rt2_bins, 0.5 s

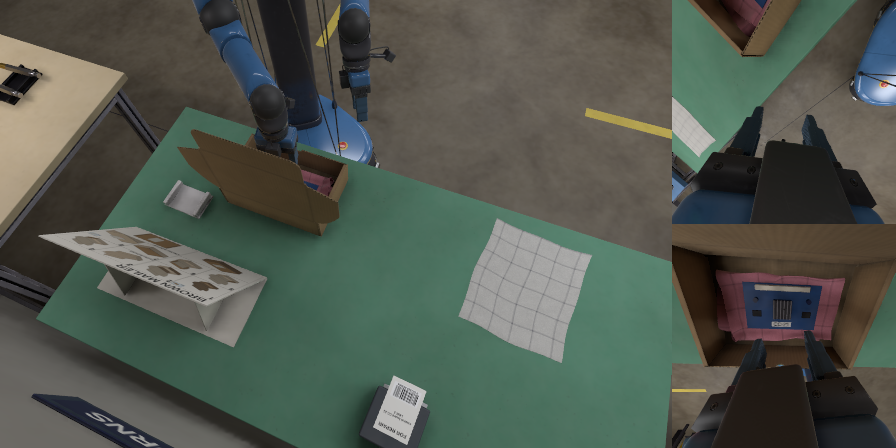R 561 -109 932, 1 -3 -100, -38 -92 3, 56. L 470 128 957, 32 -2 -95, -95 7 -32, 57. Base. Camera 1207 -63 1850, -43 5 -90, 23 97 -5

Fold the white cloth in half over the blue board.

0 109 140 128 118 126 194 121 142 127 123 128 133 108 111 128 128 128
